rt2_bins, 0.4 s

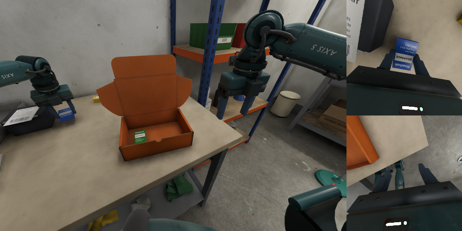R 369 -270 996, 0 -1 -100, 0 -100 1, 74. L 655 340 900, 16 9 -98, 43 -90 -1, 50. Base. Camera 114 -20 1213, 78 -19 -60, -24 -97 0

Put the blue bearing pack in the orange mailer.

0 128 128 128 128 128 128 84 76 104 165 143 130 133 149 128 128 128
